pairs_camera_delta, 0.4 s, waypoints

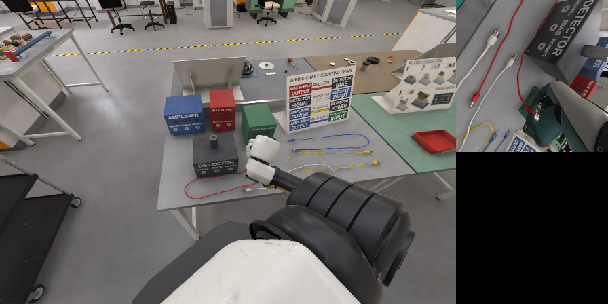R 157 4 695, 66 -2 75, -75 3 66, 2, tips 19 34 107, 19 57 107, 6 45 63, -10 43 56, -22 42 51. Base. Head -38 52. Camera 1536, 0 -61 -79

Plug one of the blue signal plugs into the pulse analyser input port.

position x=-5 y=-6 z=+62 rotation rx=-15.6 ry=-9.8 rz=-19.3 grip=-2 thumb thumb_x=+0 thumb_y=+12 thumb_z=-7 index index_x=+2 index_y=-13 index_z=-8 middle middle_x=+0 middle_y=+0 middle_z=+0 ring ring_x=-1 ring_y=+0 ring_z=+0 little little_x=+1 little_y=-1 little_z=+0 | base forward=+0 left=+0 turn_left=+0.0
